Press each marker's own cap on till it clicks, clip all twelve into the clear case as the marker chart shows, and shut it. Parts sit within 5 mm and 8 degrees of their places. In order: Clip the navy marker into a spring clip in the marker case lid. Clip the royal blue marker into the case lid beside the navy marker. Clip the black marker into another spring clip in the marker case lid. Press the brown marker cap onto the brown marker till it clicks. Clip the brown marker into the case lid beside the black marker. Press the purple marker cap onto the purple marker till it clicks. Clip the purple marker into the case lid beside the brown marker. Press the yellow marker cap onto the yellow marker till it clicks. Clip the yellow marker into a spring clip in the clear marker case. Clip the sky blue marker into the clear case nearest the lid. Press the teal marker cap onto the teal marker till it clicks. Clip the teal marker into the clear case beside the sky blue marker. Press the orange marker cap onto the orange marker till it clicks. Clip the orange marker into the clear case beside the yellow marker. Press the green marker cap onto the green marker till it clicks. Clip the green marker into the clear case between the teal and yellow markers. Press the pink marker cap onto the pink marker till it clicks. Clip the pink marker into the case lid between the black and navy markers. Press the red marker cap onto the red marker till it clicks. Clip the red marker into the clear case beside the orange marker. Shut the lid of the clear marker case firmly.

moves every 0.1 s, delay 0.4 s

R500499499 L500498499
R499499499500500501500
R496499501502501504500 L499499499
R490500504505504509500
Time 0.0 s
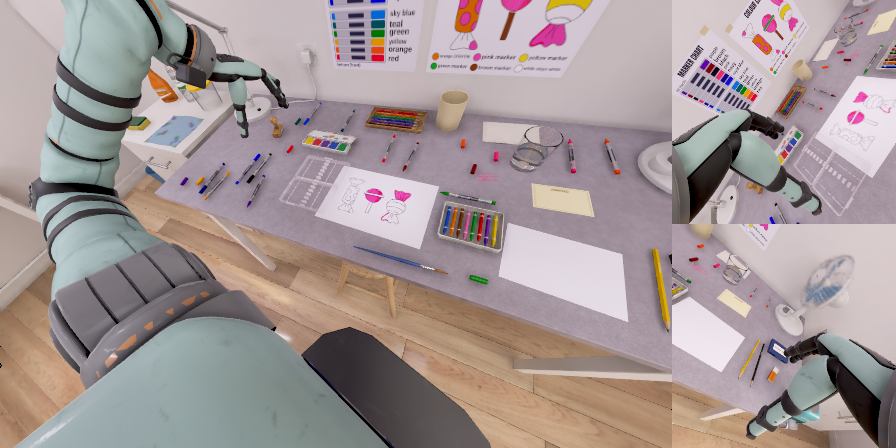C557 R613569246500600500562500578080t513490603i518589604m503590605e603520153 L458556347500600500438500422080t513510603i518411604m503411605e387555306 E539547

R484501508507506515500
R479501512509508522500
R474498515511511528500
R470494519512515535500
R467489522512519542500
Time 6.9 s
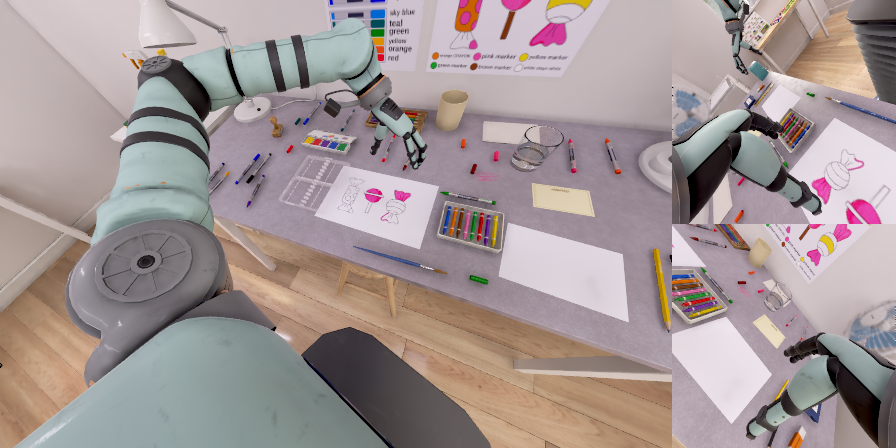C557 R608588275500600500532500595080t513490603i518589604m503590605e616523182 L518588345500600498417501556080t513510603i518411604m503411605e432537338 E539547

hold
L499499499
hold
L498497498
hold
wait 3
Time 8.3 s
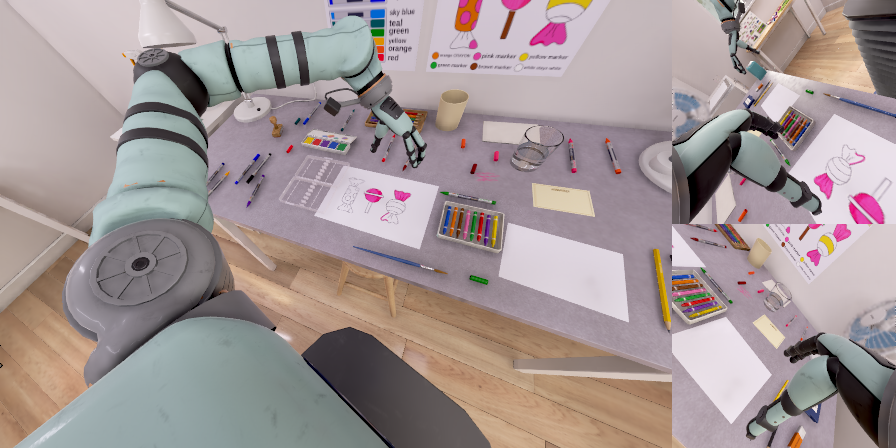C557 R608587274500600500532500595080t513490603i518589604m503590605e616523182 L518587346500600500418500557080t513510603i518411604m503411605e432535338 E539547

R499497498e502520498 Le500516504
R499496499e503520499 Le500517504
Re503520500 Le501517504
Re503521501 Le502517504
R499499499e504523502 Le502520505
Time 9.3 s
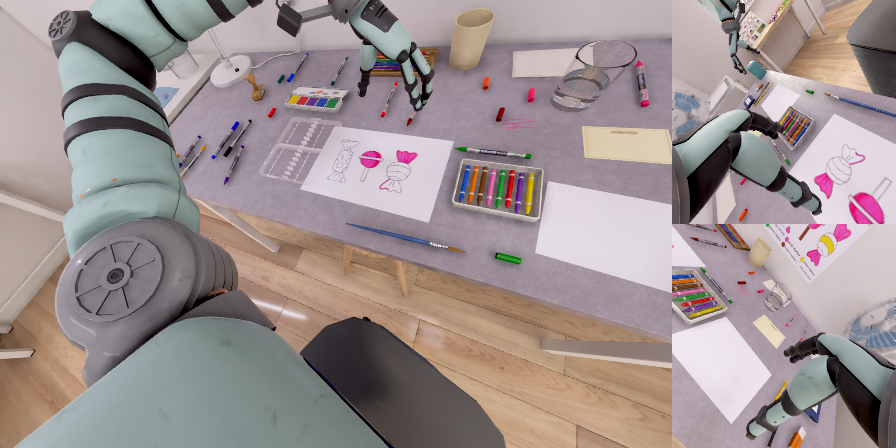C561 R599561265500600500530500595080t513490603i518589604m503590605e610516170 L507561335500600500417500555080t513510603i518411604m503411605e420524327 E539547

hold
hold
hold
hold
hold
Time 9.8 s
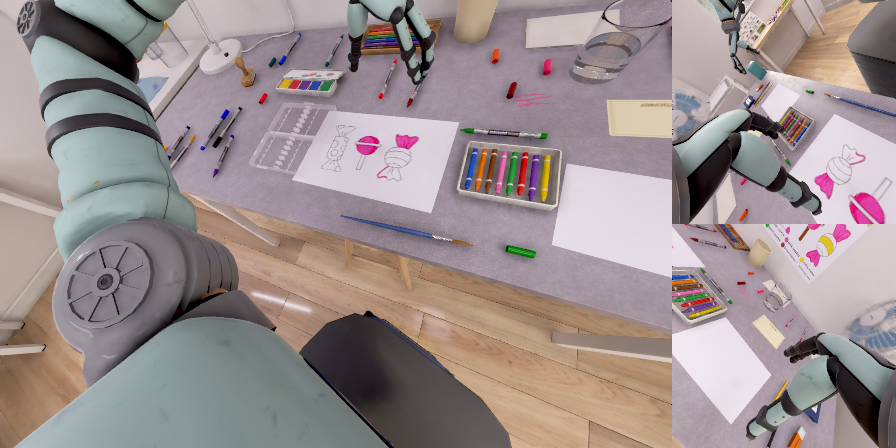C562 R595552261500600500529500596080t513490603i518589604m503590605e609514167 L503552330500600500416500555080t513510603i518411604m503411605e416520323 E539547

Li499500500m500508500
Li497500500m500529494
Li496500500m501547476
Li496500500m501543464
Lm502524467
hold
Lm500502492
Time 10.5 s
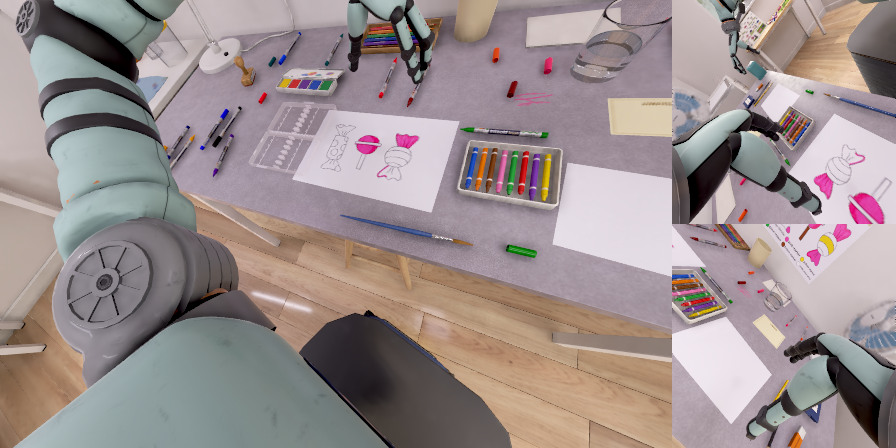C562 R595552261500600500529500596080t513490603i518589604m503590605e609514167 L503552330500600500416500554080t513510603i517411604m503421605e417520323 E539547

Lm501501495
L495504498t500497501i500504501
L483519496t500492501i500509498
R499498499 L472533493t500489497i500512492m500500499
L468537492t500488492i500510489
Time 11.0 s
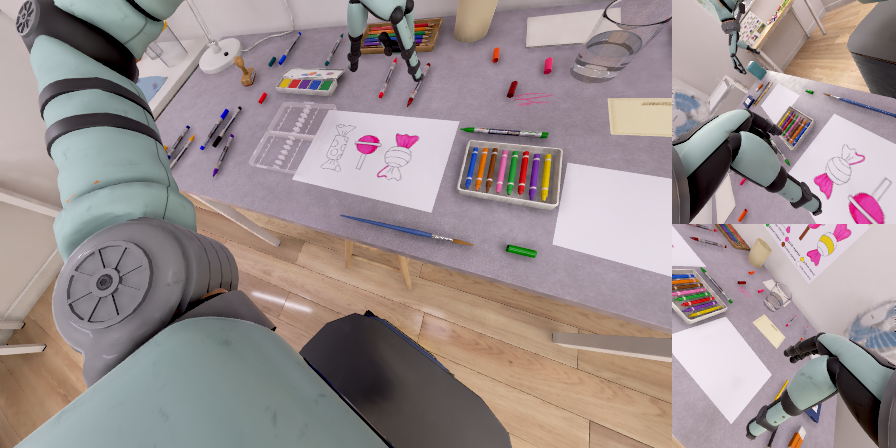C562 R595552261500600500529500596080t513490603i518589604m503590605e609514167 L503552330500600500416500554060t513511603i513412604m505463566e417520324 E539547

L467538492t500489488i500509488
L468538492t500490489i500510493
L472532493t501488493i501510496
L484517496t501489497i501509499
Lt501491499
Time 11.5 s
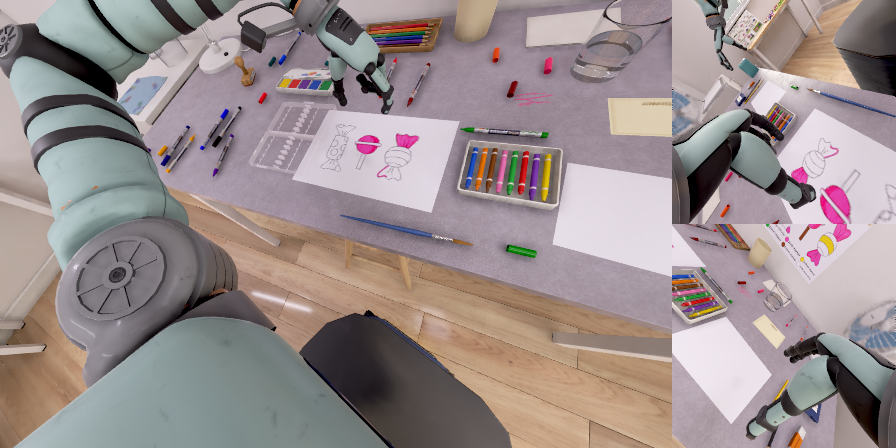C562 R595552261500600500529500596080t513490603i518589604m503590605e609514167 L493565328500600500416500554041t513499602i513427599m505464563e406522318 E539547

Lt501491499i501505500
Li501505500
Lt499504499i500502499m500500499
Lt499505500i500501500m499500500
Lt500499500i500501500m499500500
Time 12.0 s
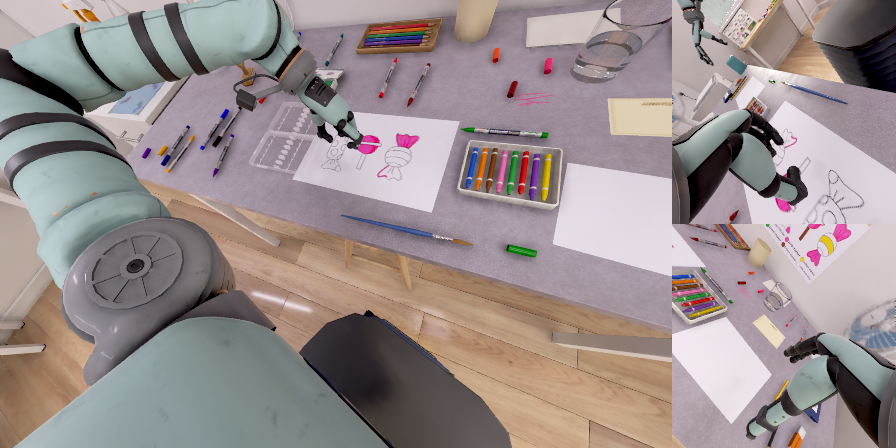C562 R596552261500600500529500596080t513490603i518589604m503590605e609514167 L482579326500600500416500554018t514483591i514440592m505464563e398521311 E539547

L501498499t500497500m500500501
Lt501496500
Lt500500499i500502500m501500500
Lt500498499i500504499m500500498
Lt500498500i500501500m500500499
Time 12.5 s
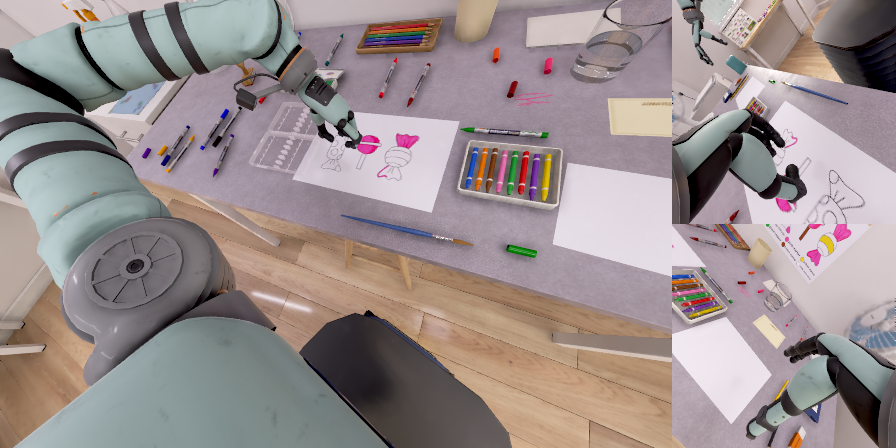C562 R596552261500600500529500596080t513490603i518589604m503590605e609514167 L482578326500600500416500555015t514482591i514443591m505464562e398521311 E539547

Li500501499 B500503501
Li500498501m500500501 B500510504
Li500499500 B499520507
B499530510
B499538513
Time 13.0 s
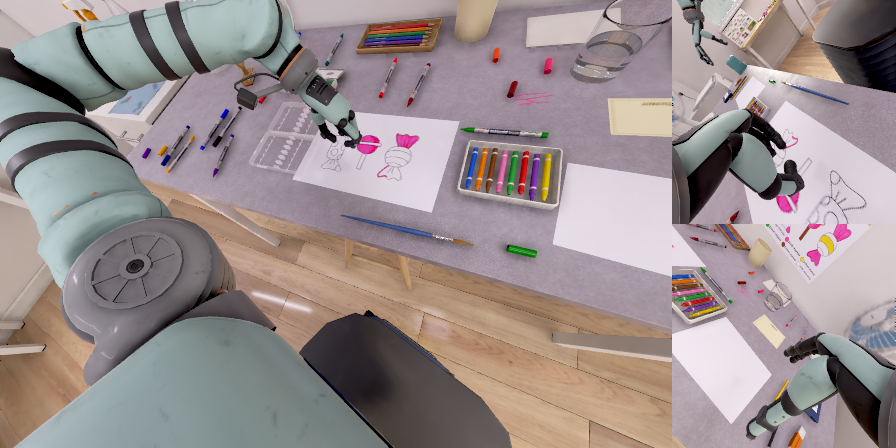C562 R595552261500600500529500596080t513490603i518589604m503590605e609514167 L482578326500600500416500555009t514477590i515446591m505464561e399521312 E539547

L497500501 B498546516
B497553519
B497558521
B497562523
B497565523
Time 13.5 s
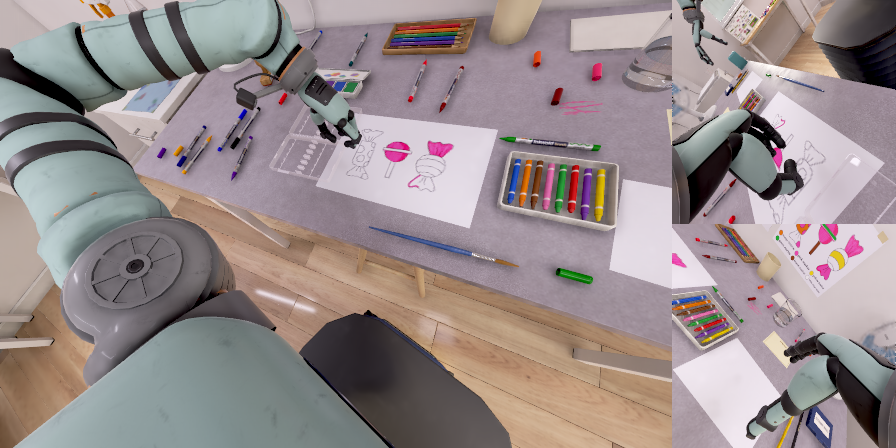C562 R595552262500600500529500596080t513490603i518589604m503590605e610514165 L482578326500600500416500554009t514476590i515445591m505464562e401521311 E539547

B497567524
B497567524
B497566524
B497564523
B497560521
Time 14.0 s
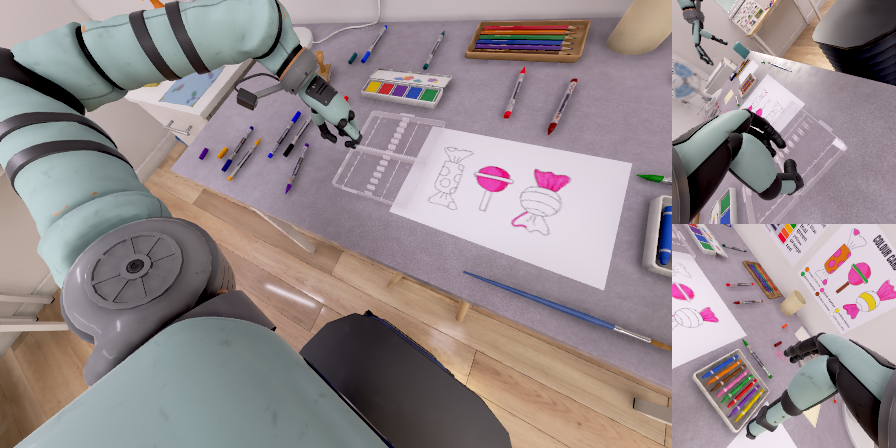C562 R595552261500600500529500596080t513490603i518589604m503590605e612514164 L482578326500600500416500555009t514476590i515445591m505464562e402521310 E539547

B497555519
B498549518
B499541515
B499533512
L502498498500499500500 B499525509
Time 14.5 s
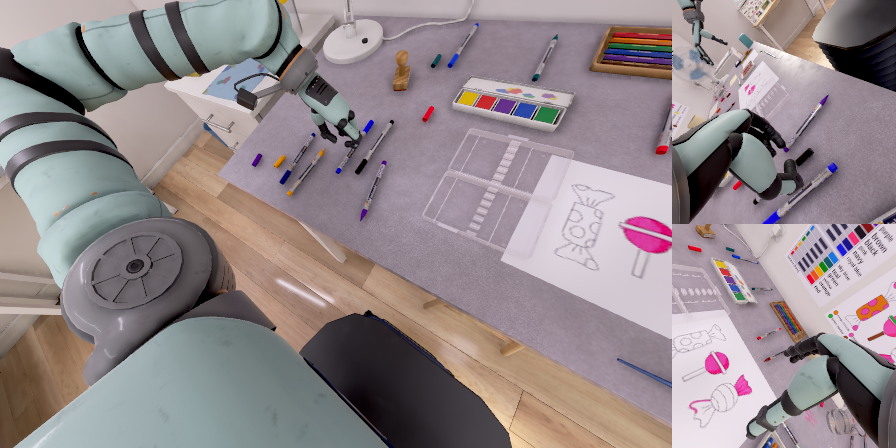C562 R596552261500600499529501596080t513490603i518589604m503590605e612514164 L482578325500600500416500554009t514476590i515445591m505464562e402521310 E539547

B499515506
hold
hold
hold
hold
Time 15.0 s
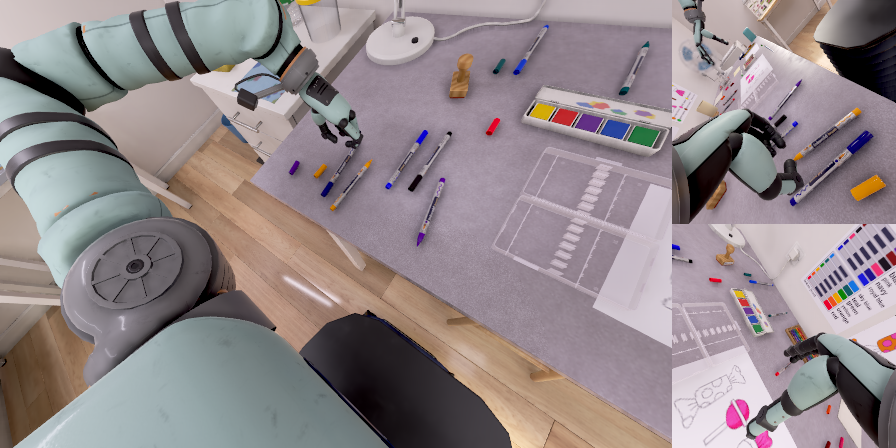C562 R596552261500600499529501596080t513490603i518589604m503590605e610514165 L483579325500600500416500554009t514476590i515445591m505464562e400521311 E539547

hold
hold
hold
hold
E498499
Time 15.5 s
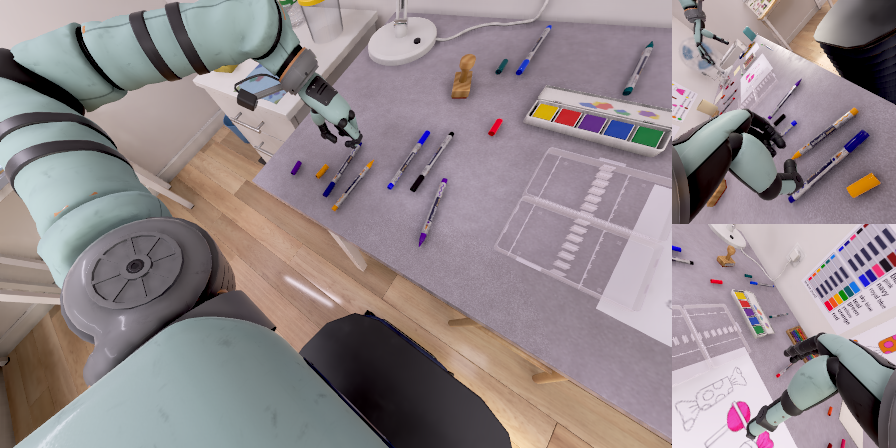C562 R595552261500600500529500596080t513490603i518589604m503590605e609514167 L482578326500600500416500554009t514476590i515445591m505464562e398521311 E539547

E482493
E452483
E419471
E395462
E386459
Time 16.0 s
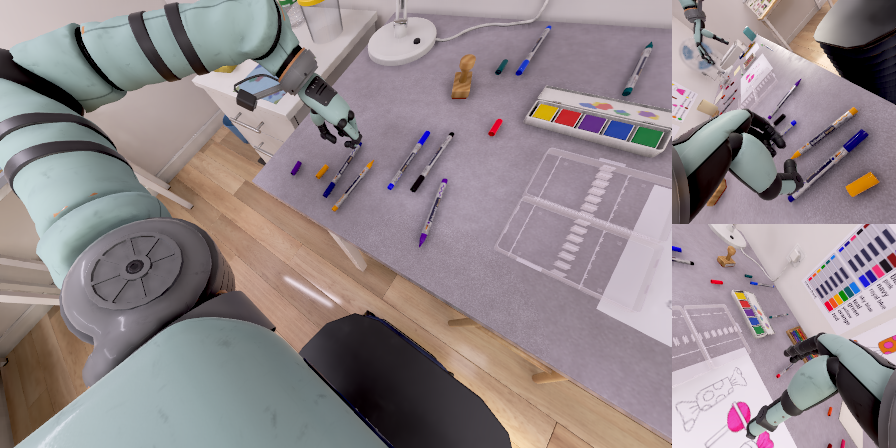C562 R595552262500600500528500596080t513490603i518589604m503590605e609514168 L482578326500600500415500553009t514476590i515445591m505464562e398521311 E539547

E396462
E423472
hold
hold
hold
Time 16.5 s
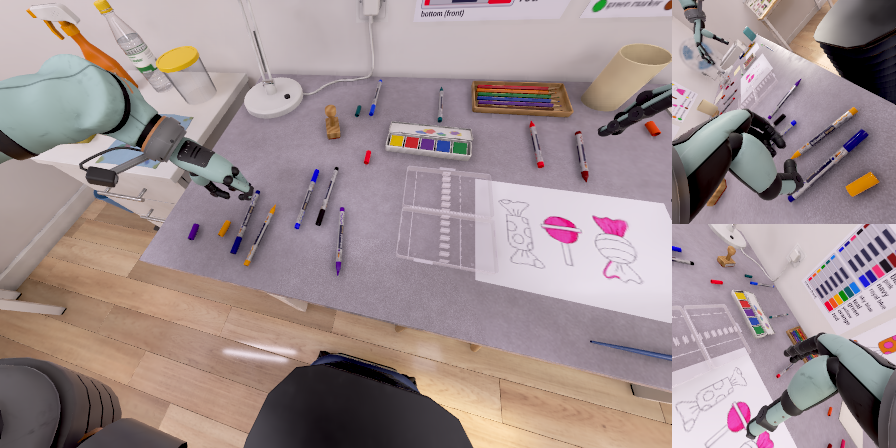C561 R572553297500600500484500599080t513490603i518589604m503590605e625515219 L442579305500600500401500511009t514476590i515445591m505464562e373522256 E512537

hold
hold
hold
hold
L496519506
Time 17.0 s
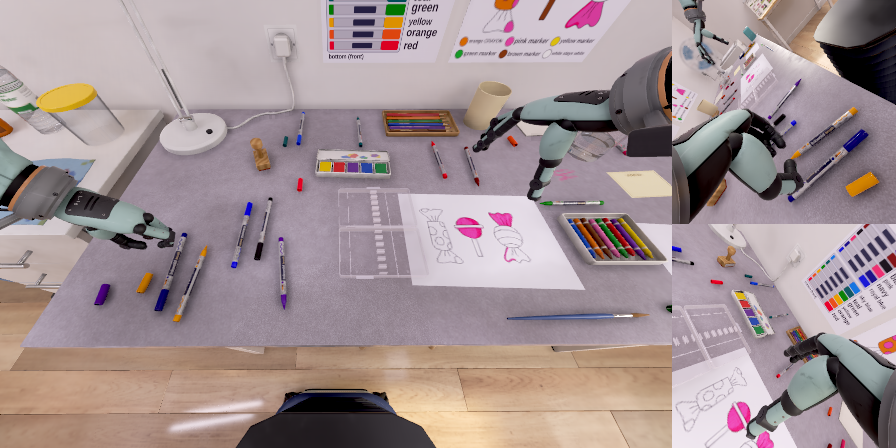C557 R558554309500600500466500594080t513490603i518589604m503590605e625516241 L428580292500600500400500492009t514476590i515445591m505464562e370523230 E500533

L493538511
L494537508
L497527503
L499517500
L501509498
L501503499
L500500499
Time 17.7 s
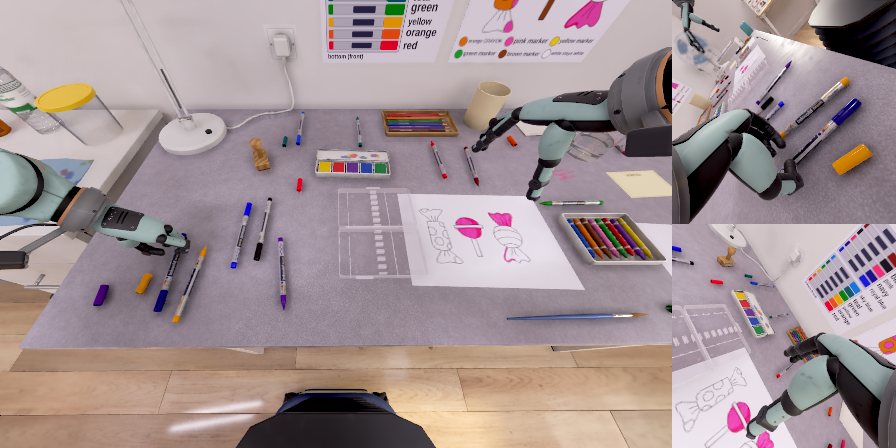C557 R557554309500600499466501594080t513490603i518589604m503590605e625516241 L426594295501600499400500492009t514476590i515445591m505464562e370527235 E500533

hold
Li500499501
Lt501498500i500502501
Lt500495500i500504501
hold
Li500504501
Li500504501
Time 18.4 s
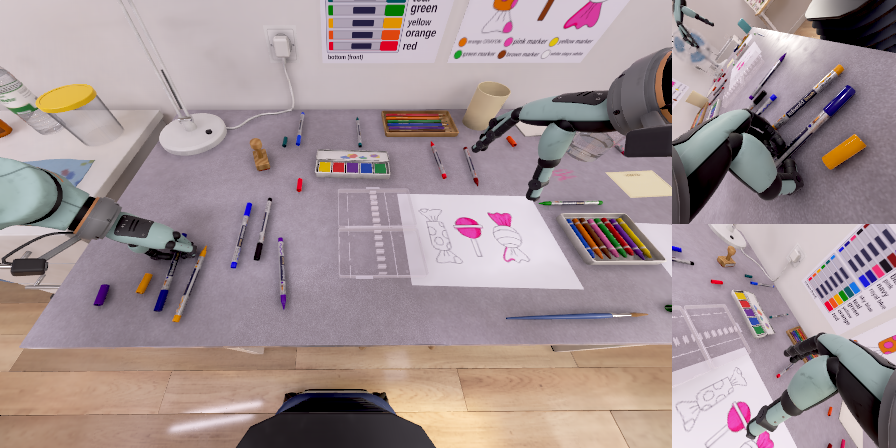C557 R557554309500600500466500594080t513490603i518589604m503590605e625516241 L426598296500600500400500492009t514476590i515446591m505464562e370529237 E500533

Li500504501
Lt500499500i500504500
Lt501501500i500501500
Lt501498499i500502499m500500498
Lt501495498i501504498m500500497
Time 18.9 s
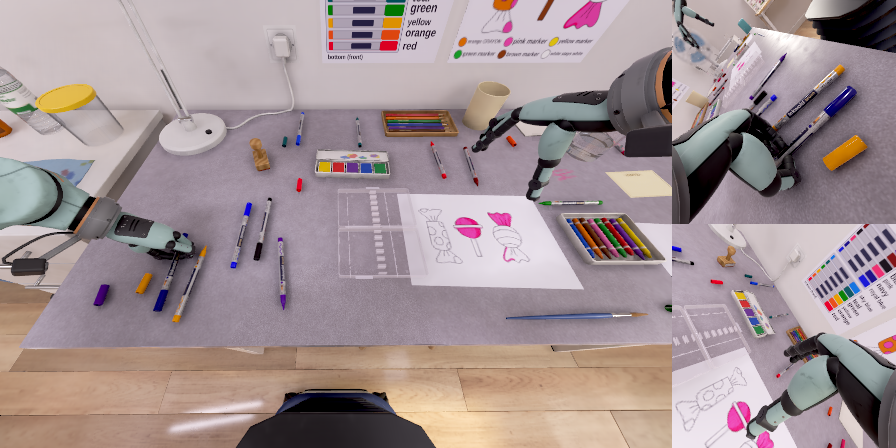C557 R557554309500600500466500594080t513490603i518589604m503590605e625516241 L426598296500600500400500492001t514472590i515451591m505464562e370529237 E500533

L499499499t501495498
L499496499t501494498i501505498m500500497
L500491499m500500497
L500483499i501505498
L504477500500498500500m500500497
L525482505500488500500i501506498
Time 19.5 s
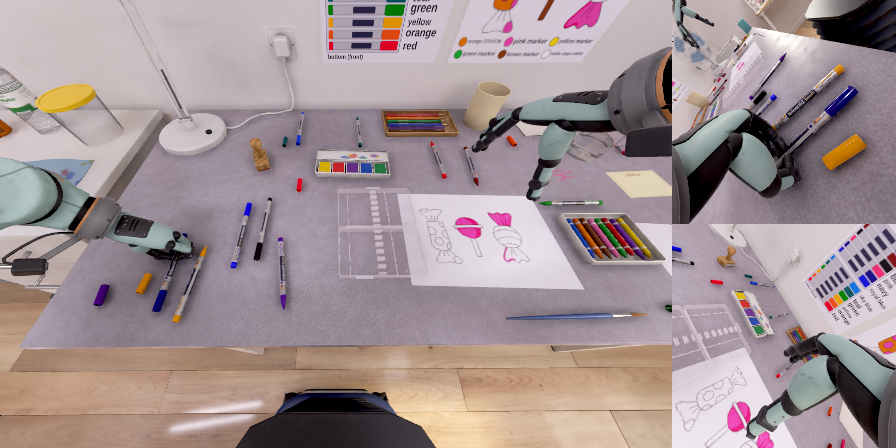C557 R557554309500600500466500594080t513490603i518589604m503590605e625516241 L426598296500600500400500492000t515471590i516452591m505464560e370529237 E500533

L546492510500477501500
L556496513500472500500m500500498
L558495513500471499500e513507537
L558494512501472500500
L558494512501471500500m500499499
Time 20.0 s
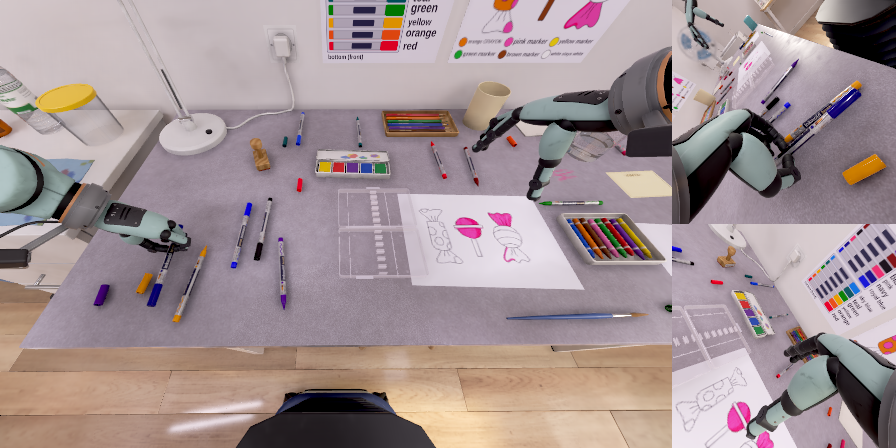C557 R557554309500600500466500594080t513490603i518589604m503590605e625516241 L431591297500600500401500484000t515470590i516453591m505464556e370527236 E500533

L558494513501470499500
L559494514502471499500
L559495514502471499500
L558495513501471499500
L557495512501471500500e575491542
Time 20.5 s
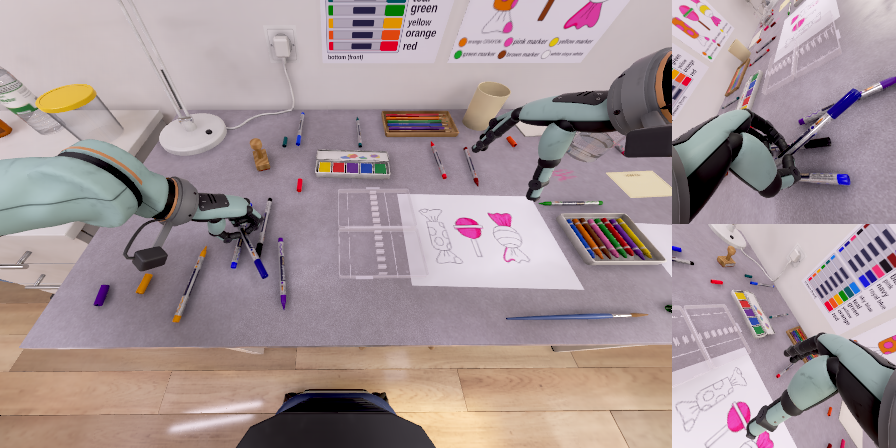C557 R557554309500600500466500594080t513490603i518589604m503590605e625516241 L461589304498600499423498436000t515471590i516453592m505463554e379531257 E500533

L557495512501470500500e581486532
L558495513501470500500
L553495512502473500500
L532496506502484500500
L510498501501494500500
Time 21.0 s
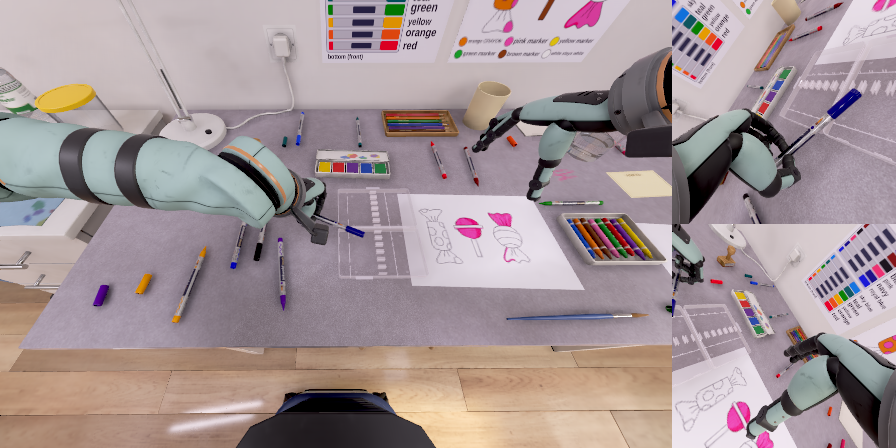C557 R557554308500600499466501594080t513490603i518589604m503590605e625516241 L493587312500600499468499405000t515471590i516453592m505463553e411530285 E500533

hold
hold
L500498499
hold
L500506499500500499500
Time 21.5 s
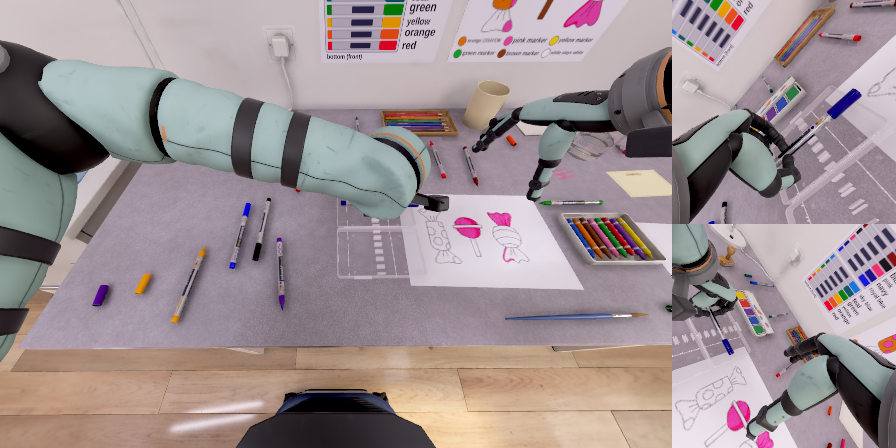C557 R557554308500600499466500594080t513490603i518589604m503590605e624516241 L513586317500600500505500400000t515471590i516453592m505463553e441525291 E500533

L500520500500499498500
L500524500
L499516500
L499507499
hold
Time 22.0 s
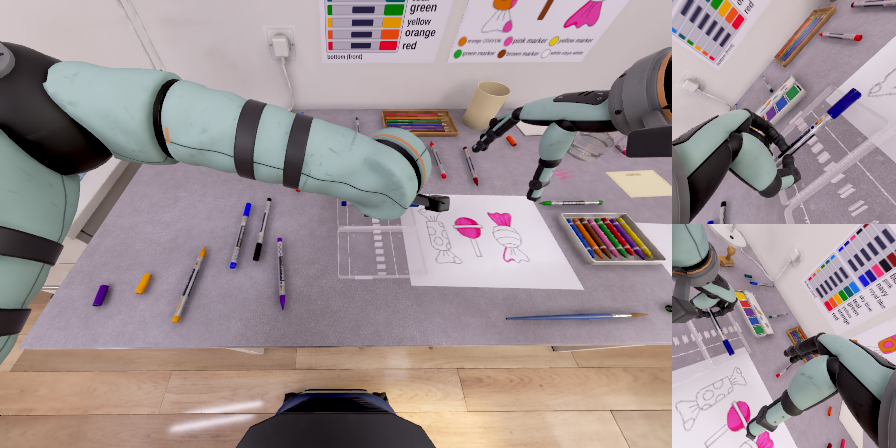C557 R557554308500600500466500594080t513490603i518589604m503590605e624516241 L514586317500600500506500400000t515471590i516453592m505463553e442526291 E500533

hold
hold
hold
hold
hold
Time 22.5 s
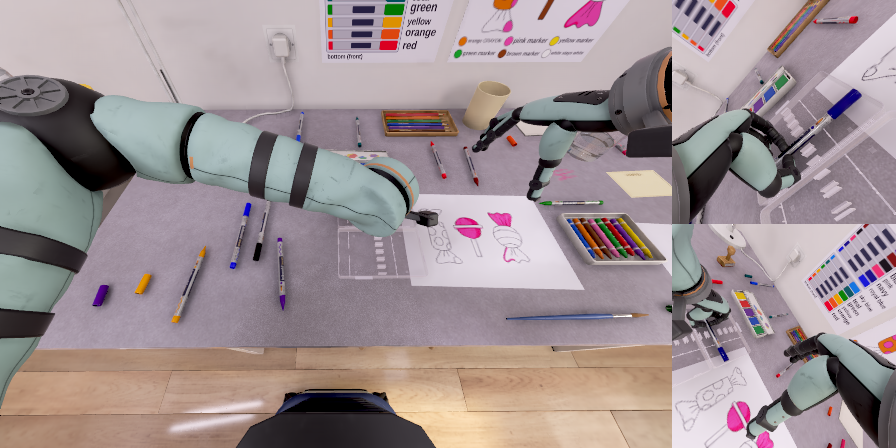C557 R557554308500600500466500594080t513490603i518589604m503590605e624516241 L514595317501600500507500400000t515471590i516453592m505463553e442531292 E500533

L498498499
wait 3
Lt500497499i500503498
Lt500501500i500501500
Li500499500
Lt500502500i500498500
Lt500502500i500497500
